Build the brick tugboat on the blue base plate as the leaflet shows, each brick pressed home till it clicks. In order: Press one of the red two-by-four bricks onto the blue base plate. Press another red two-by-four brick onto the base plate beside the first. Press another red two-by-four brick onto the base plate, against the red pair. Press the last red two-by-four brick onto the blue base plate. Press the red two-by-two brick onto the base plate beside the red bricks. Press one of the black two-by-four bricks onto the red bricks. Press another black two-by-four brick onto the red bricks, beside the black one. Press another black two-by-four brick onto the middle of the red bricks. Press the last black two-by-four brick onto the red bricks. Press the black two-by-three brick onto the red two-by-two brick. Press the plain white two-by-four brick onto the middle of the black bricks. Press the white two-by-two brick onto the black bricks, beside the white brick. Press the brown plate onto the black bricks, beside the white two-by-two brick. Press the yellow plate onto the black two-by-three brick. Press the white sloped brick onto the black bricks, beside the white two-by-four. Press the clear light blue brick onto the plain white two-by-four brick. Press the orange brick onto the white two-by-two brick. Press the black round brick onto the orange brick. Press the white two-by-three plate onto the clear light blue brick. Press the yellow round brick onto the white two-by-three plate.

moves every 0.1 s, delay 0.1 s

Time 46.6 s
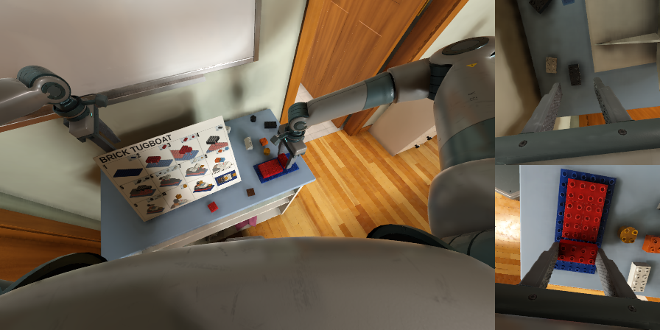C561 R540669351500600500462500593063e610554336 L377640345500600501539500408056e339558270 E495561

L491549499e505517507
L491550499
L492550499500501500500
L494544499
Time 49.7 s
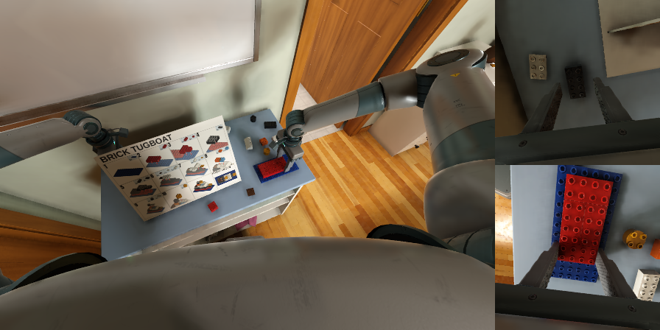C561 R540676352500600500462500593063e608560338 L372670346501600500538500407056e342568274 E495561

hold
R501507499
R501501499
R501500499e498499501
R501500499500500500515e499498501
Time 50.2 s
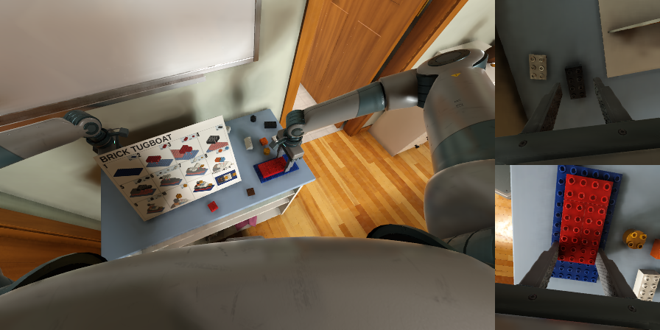C561 R540676351500600500462500593063e609560337 L372670346501600500538500407056e342568274 E495561

R501500498e499498501
Re498500501
hold
R500497499
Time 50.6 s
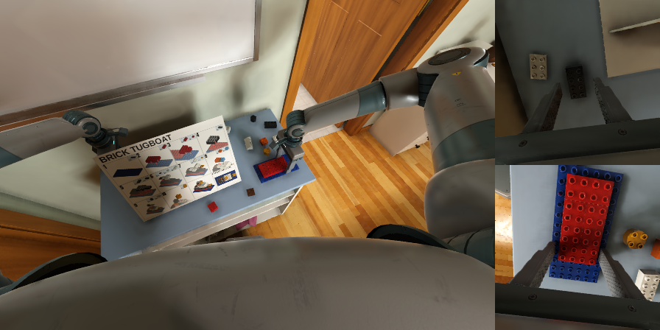C561 R540676351500600500462500593078e608559337 L372669345501600500538500407056e342568273 E495561

R500489499
R498480498
R486476489500499500500
R470478479500497500479
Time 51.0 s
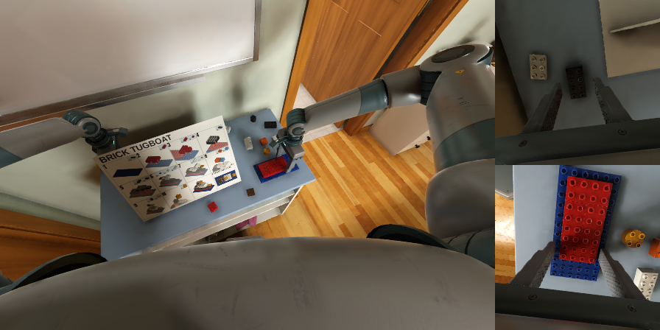C561 R539672350500600500462500593078e609556337 L372669345501600500538500407056e342568273 E495561

R453485468500495500500e464499517
R442490462500495500500e450504521
R436495457500494500500
R435498456500494500500
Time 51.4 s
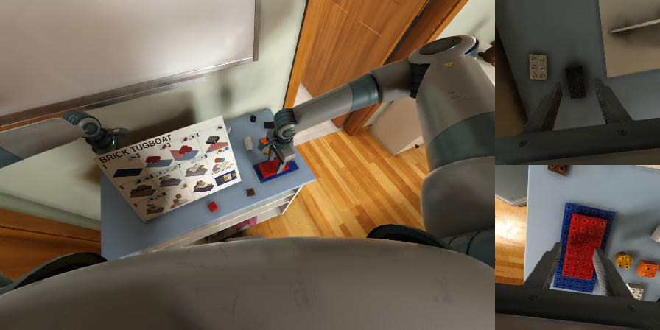C561 R520667338500600500457500590057e594557343 L372670345501600500538500407056e342568273 E495561

R436499455500494500500
R436499457500495500500
R437499456500495500500
R437499457500494501500e428515503
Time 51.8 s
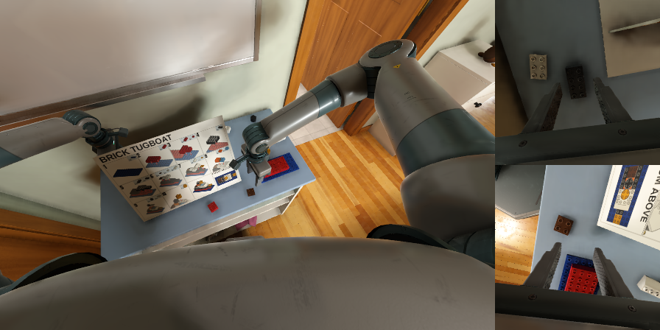C561 R498667323500600500451500587057e570563348 L372669345501600500538500407056e342568273 E495561

R437499457500494501500e428514499
R437499458500494501500e426513494
R441501460500495500500
R449503464500496500500
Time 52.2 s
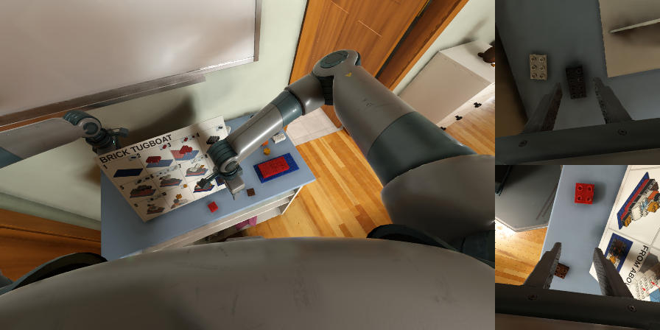C561 R476667309500600500445500583057e545568347 L372670345501600500538500407056e342568273 E495561

R462506473500497500500
R474507481500498501500
R486506490
R494503495500499501500
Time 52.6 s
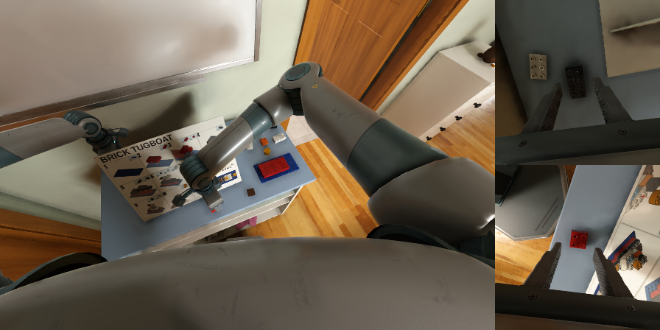C561 R465669302500600500442500582057e532572343 L373670345501600500538500407056e343568273 E495561

hold
hold
hold
R501505499
R502511499
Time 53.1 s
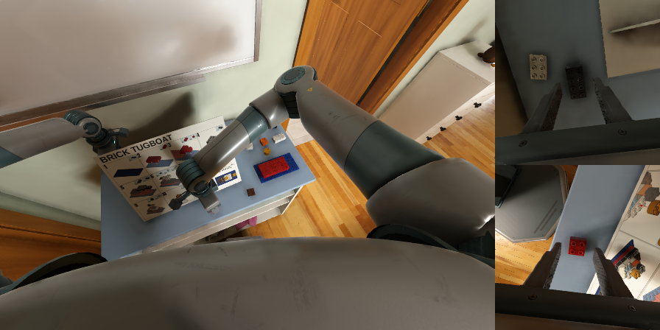C561 R464670301500600500442500581057e532573343 L373670345501600500538500407056e342568273 E495561

R502517499500499500500
R502518499
R501515499
R501511499
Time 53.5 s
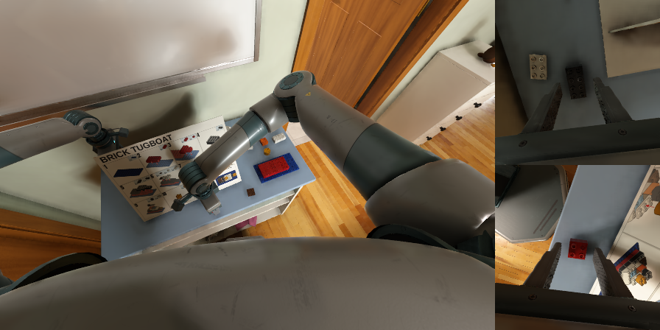C561 R465676301500600500441500581057e532577342 L373670345501600500538500407056e342568273 E495561

hold
R501502499
hold
R501500499500500500460
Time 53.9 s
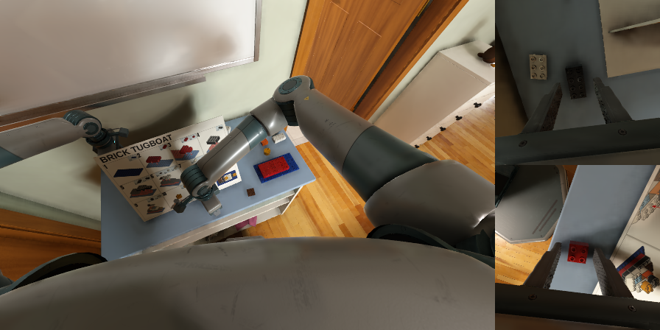C561 R464678301500600500441500581057e532578341 L373670345501600500538500407056e342568273 E495561

R501499499500500500460
R501499499500500500461
hold
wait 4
R502489501
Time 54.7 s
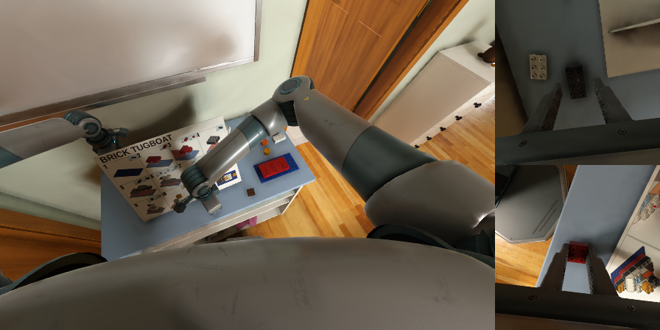C561 R465678301500600500441500581031e532578341 L373670345501600500538500407056e342568273 E495561

R506478503500501501500
R519470512500502501500
R536470521499503500500e539471516
R553478532499504500500
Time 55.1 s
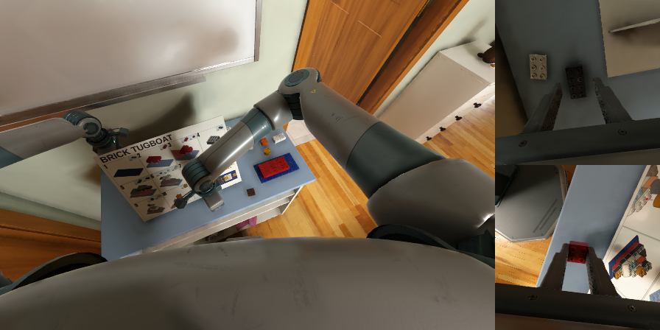C561 R470670305499600500443499582031e539572345 L373670345501600500538500407056e343568273 E495561

R564486539499505500500
R570494542500506500500
R572497543500506499500
R572499543500506499500e578482497
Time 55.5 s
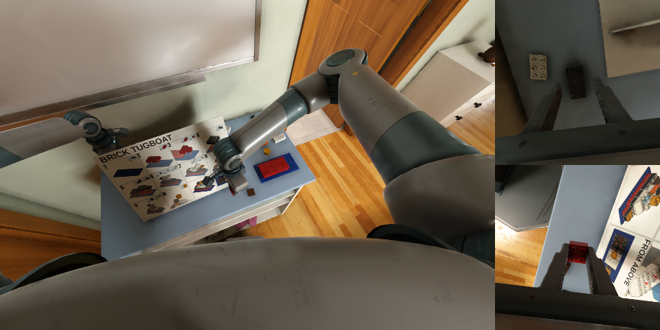C561 R492666319499600499448500586031e565564348 L372670345501600500538500407056e342568273 E495561

R572499544500506499500e576480492
R572499544501506500500e573481487
R572499544501506500500e570481483
R572499543500506500500e566484479
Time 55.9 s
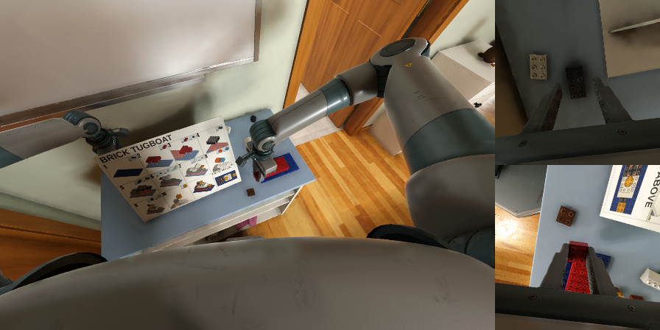C561 R517666334499600500454500589031e591558344 L372670345501600500538500407056e342568273 E495561

R571499543500506500500e560485477
R566501540500506500500e552489477
R559503536501505499500e541491480
R545506528501504499500e528497485
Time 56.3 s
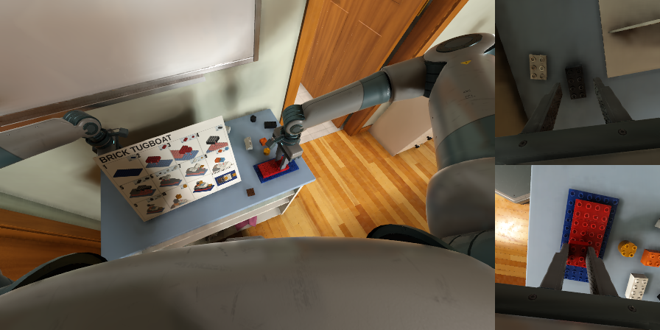C561 R542667350499600499461500592031e611553336 L372670345501600500538500407056e342568273 E495561

R533508519e517501490
R518507510e508504495
Re503503498
hold
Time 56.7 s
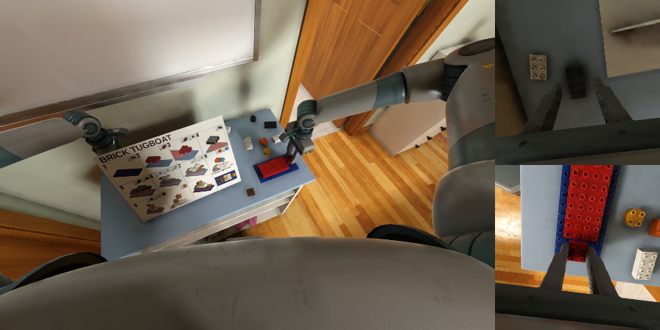C561 R548669354500600500462500593031e615553333 L372670345501600500538500407056e342568273 E495561

hold
hold
R500504499
R499508499500501501500
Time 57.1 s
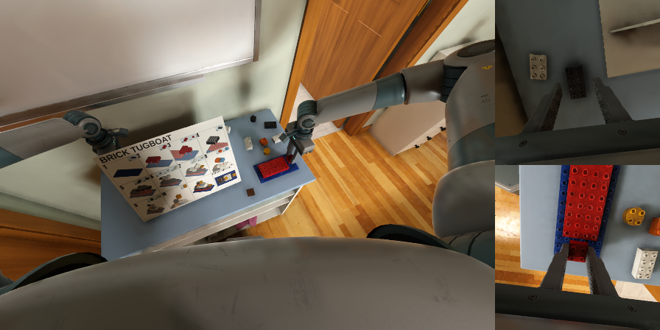C561 R548669354500600500462500593031e615554333 L372670345501600500538500407056e342568273 E495561

R498511499
R498511499
R499509499
R499508498
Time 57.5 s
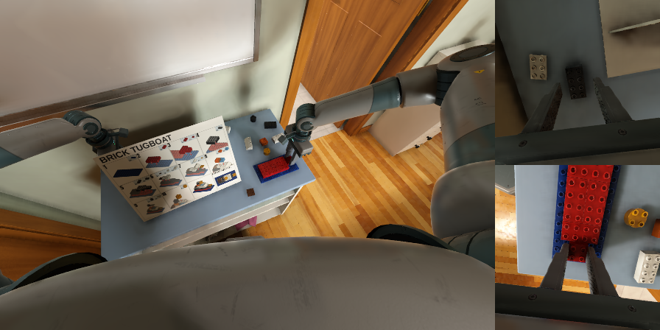C561 R547674354499600500463500593031e614557333 L372670345501600500538500407056e342568273 E495561

R499506499
R500506499
R500507499e494504503
R500511499
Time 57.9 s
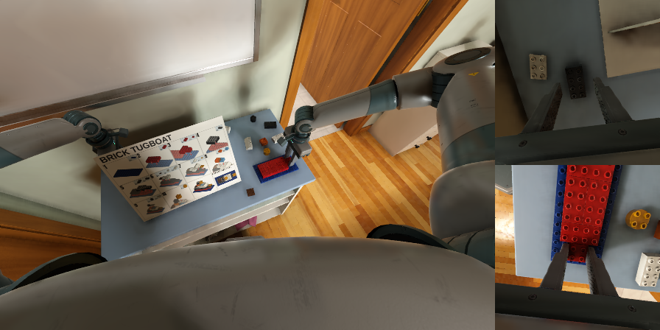C561 R547675354500600500463500593031e614558334 L372670345501600500538500407056e342568273 E495561

R500514499
R500516499e498516499
R501517499e499518498
hold
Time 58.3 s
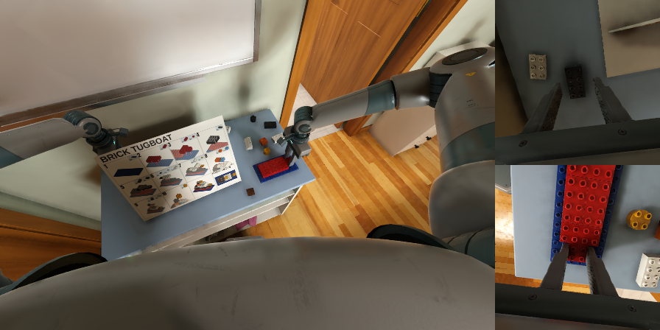C560 R547675355500600500463500593031e613559335 L372670346501600500538500407056e342568275 E495561

hold
hold
R501506499
R501496499
R501494499
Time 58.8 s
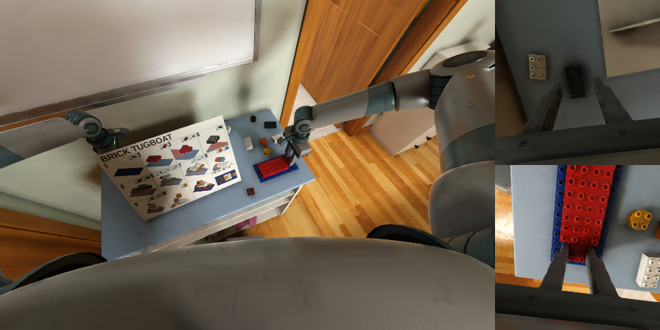C561 R547675354500600500463500593031e614559334 L372670346501600500538500407056e342568274 E495561

hold
R500494497
hold
hold
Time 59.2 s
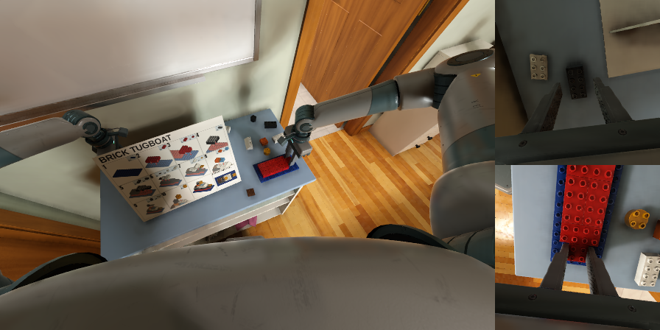C561 R547673354499600500463500593031e615558333 L372669345500600500538500407056e342568273 E495561

hold
hold
R501501499
R501503499
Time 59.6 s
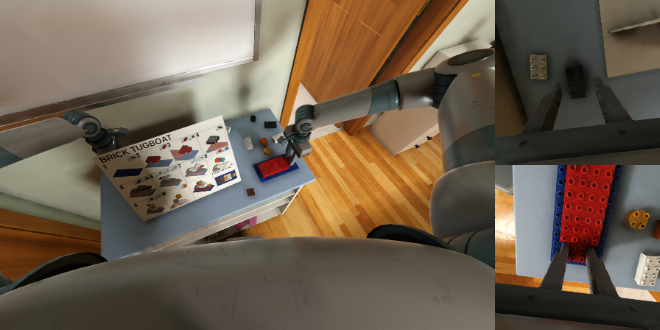C561 R547674354499600500463500593031e615558333 L372670345501600500538500407056e342568273 E495561

R501505499
R500506499
R500505499
R500505499
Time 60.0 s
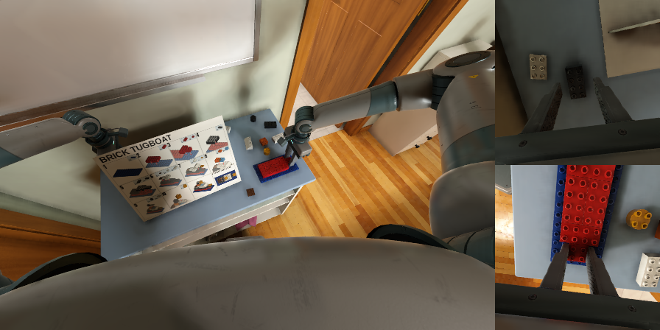C561 R547675354500600500463500593031e614559333 L372669345501600500538500407056e342568273 E495561

R500506499
hold
hold
R501503499 L500505501
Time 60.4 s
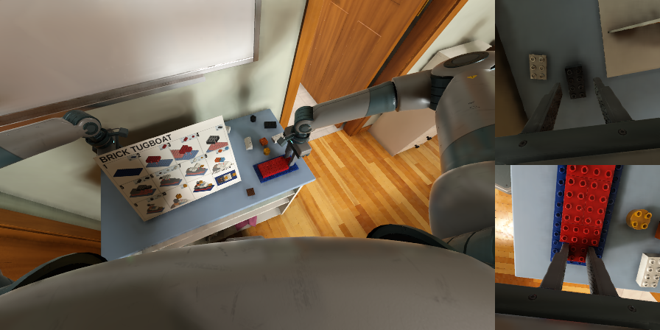C561 R547675354500600500463500593031e614559334 L372670346501600500538500407056e342568274 E495561

R501501499 L500511501500499501500
L500517501
R501500499500500500515 L500517500
L500514499
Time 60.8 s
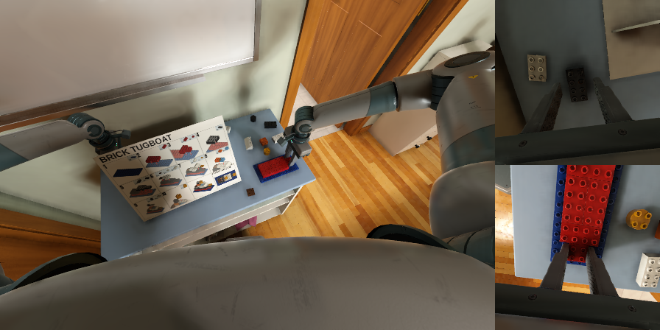C561 R547675354500600500463500593046e614559333 L372675346500600500538500408056e343570274 E495561

L500510499
hold
L501502499
hold
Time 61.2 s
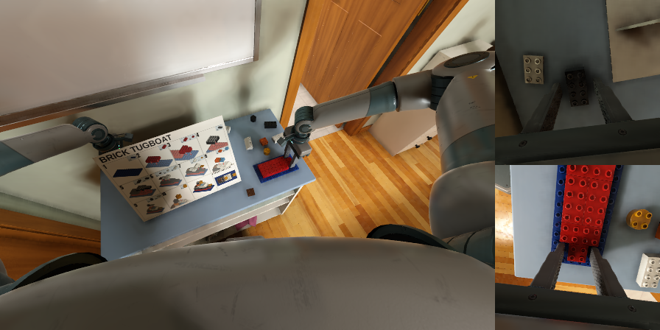C561 R547675354500600500463500593046e614559333 L372677346500600500538500408056e343572275 E495561

L501499499500500500460
L501499499500500500460
L501499499500500500461
hold
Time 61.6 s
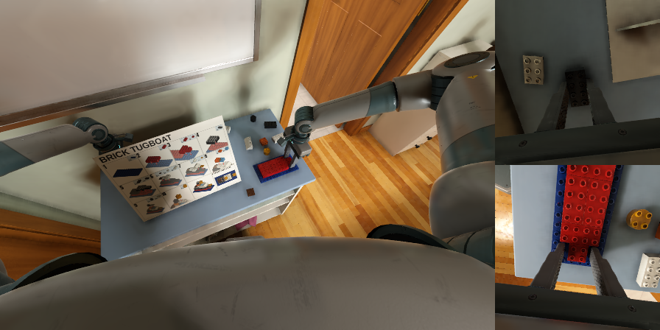C561 R547675354500600500463500593046e614559333 L372678346500600500538500408030e343572275 E495561

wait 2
R501490499 L501489500
R500481501500499500500 L502477500
R497475510500493500500 L505460501501500500500
R494478521500486500540e490482508 L509449500
R490484534500478500540e480486513 L513442502501500500500e494477497
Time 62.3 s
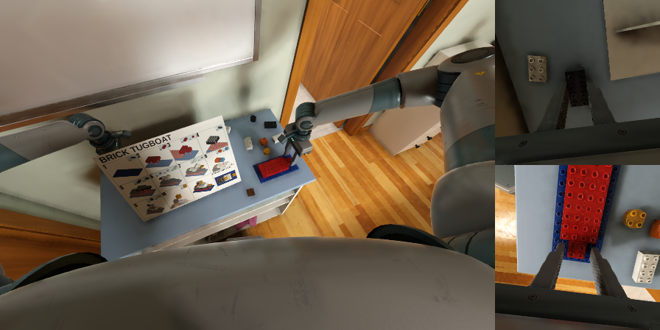C561 R546668357500600500457500590047e614555334 L373667346500600501538501408030e341567273 E495561

R488491543500473500540e474493515 L515442502
R486496547500470500510e470498516 L516446502500501500500
R486498548500469500500 L517450502500501500500
R486499548501469500500 L519452502501501500500
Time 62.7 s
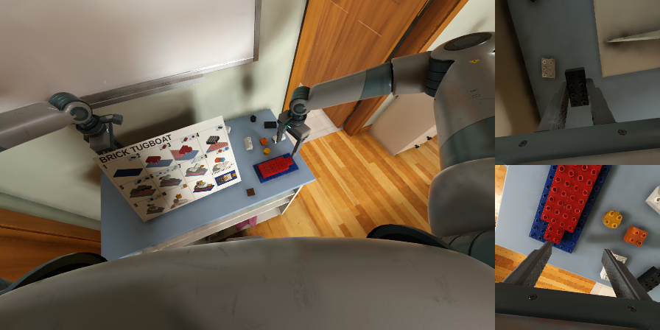C561 R542666372500600499429501571088e605553339 L378648347500600502538502407030e340560272 E495561

R486499548501469501500 L522450502
R486500548501469501500 L529447503
R486500548501469500500e465512511 L537443504500501500500
R486500548501469500500e461513511 L546442504500501500500
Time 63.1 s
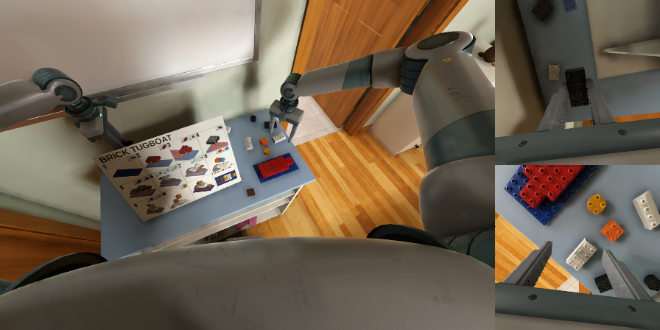C561 R537666387500600499411500545088e594556343 L386633348500600503537503407030e341555275 E495561

R486500547501469500500e459515510 L553443504
R488501543501472500500e460519508 L561449503500501500500
R489503537501475500500e462519505 L566455502500502500500
R492507528501481500500e465520504 L571464501e530485549
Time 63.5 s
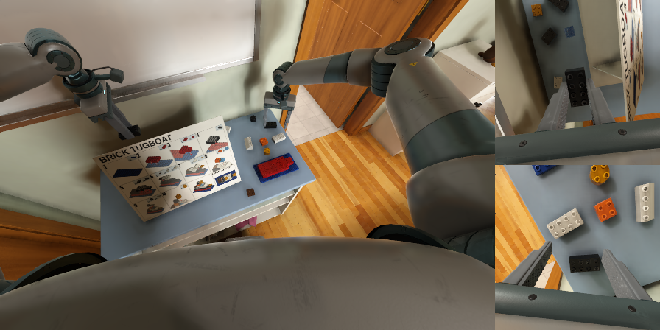C561 R532667403500600499401500511088e581561346 L404614349499600503536503407030e347550288 E495561

R495508519501486500500e472515502 L574472500e536487552
R498506510e483513500 L578481499500501500500e541490553
R500502504e492506499 L580488499
L581495498
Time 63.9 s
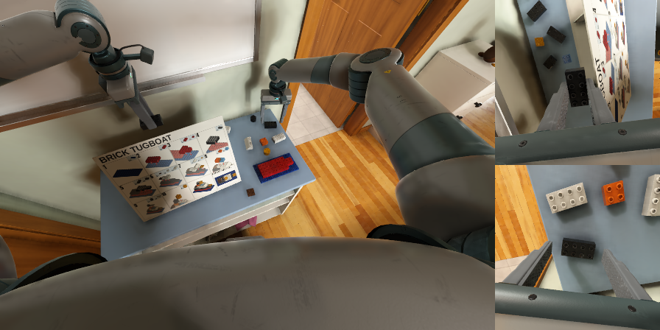C561 R530669410500600499400500495088e575565347 L433605350499600504535504406030e360546305 E495561

L581501498500501499500
L579508498
L578513498
L577519497
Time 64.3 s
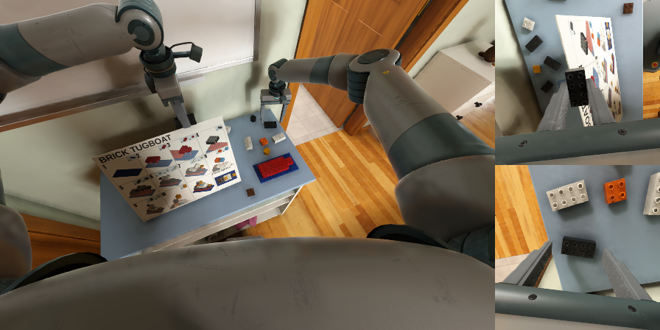C561 R530670410500600499400500495088e574565347 L460606349499600503534503406030e380547322 E495561

L576525497499500499500e565513535
L573532497e566518530
L569537497499499500500
L564544496
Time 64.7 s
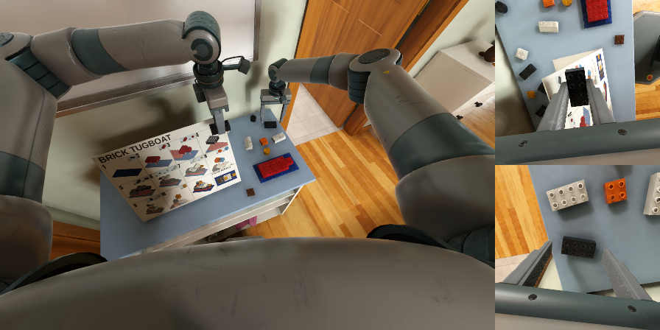C561 R530669410500600499400500495088e574565347 L483614349499600502534502406030e403552333 E495561

L559551496500499499500
L553558496500499499500
L548562497
L542566497500499499500
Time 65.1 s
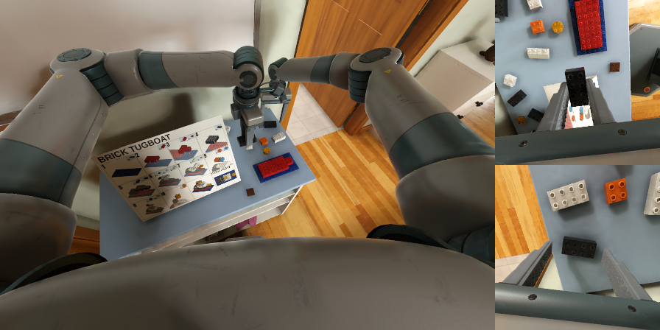C561 R530669410500600499400500495088e574564347 L503632348499600500535501406030e422564337 E495561

L537568497500499499500
L530565497e532538492
L523558498e528533491
L515546499
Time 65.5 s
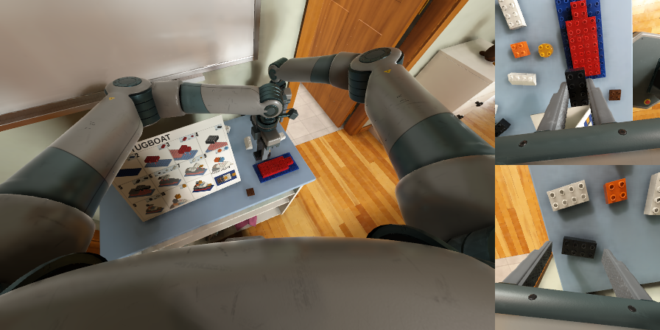C561 R530669410500600499400500495088e574565346 L517658347499600499536500407030e434578335 E495561

L509534499
L503520499
hold
hold
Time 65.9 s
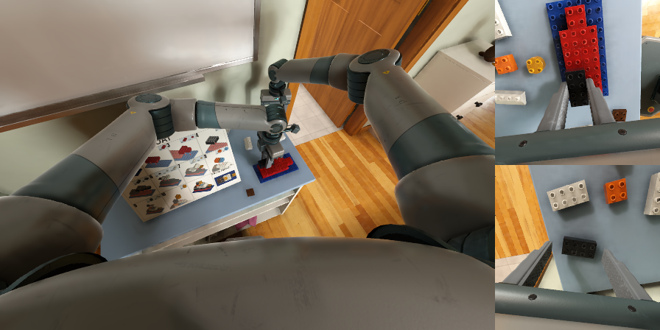C561 R530670410500600499400500495088e574565346 L519668347500600500536500407030e437584333 E495561

hold
hold
L499499500500499500500
hold
R498498498
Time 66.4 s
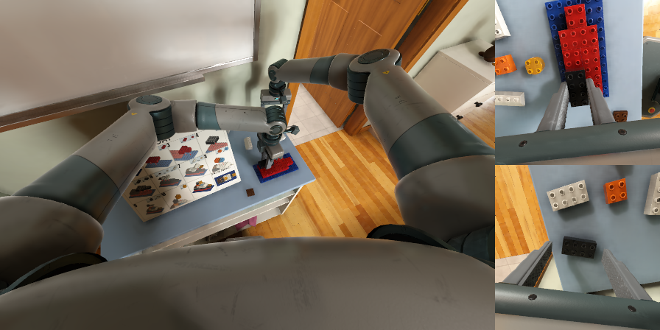C561 R530670410500600499400500495088e574565347 L519668347500600500537500407030e437584333 E495561

hold
hold
hold
hold
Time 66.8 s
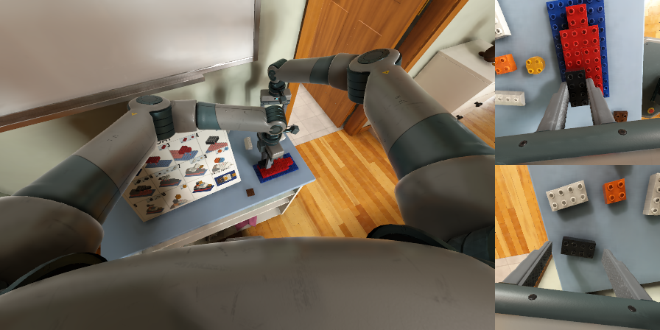C561 R530670410500600499400500495088e574565347 L519668347500600500537500407030e437584333 E495561

L499501499
L499502499
L499504499
L499504499
L499504499
